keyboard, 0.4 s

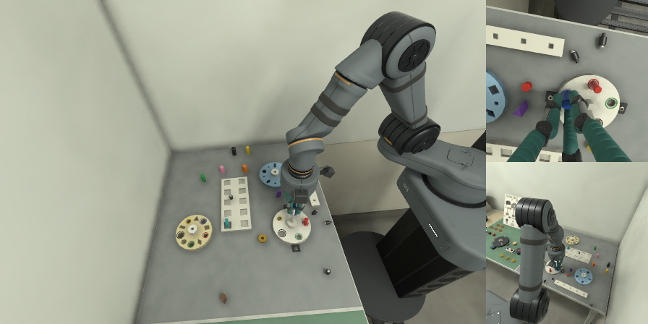R 108 667 382, 0 100 0, 82 0 -57, 15. Base. Camera 711, -7 74 67, 100 9 0

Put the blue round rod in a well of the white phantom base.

> f3 z10
